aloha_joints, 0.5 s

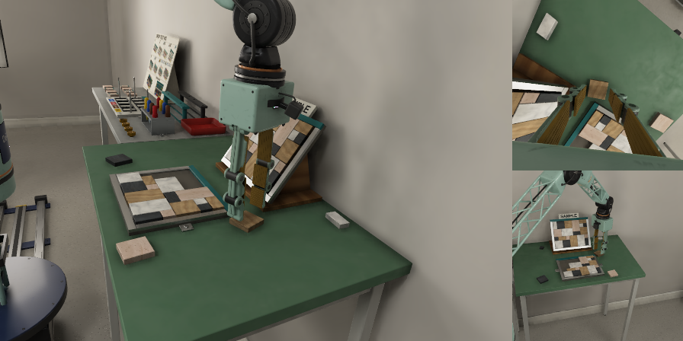R joints 51 55 76 0 49 13, 616 -730 52, -1 1 -100, -90 -43 0, 60. Torso joints 164. Base. Camera 309 -1283 384, 46 80 -38, 88 -47 8
[0.894, 0.959, 1.334, 0.002, 0.860, 0.231, 0.34, 0.164, 0.000, 0.000, 0.000]

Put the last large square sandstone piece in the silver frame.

[0.894, 0.958, 1.341, 0.001, 0.840, 0.273, 0.34, 0.164, 0.000, 0.000, 0.000]
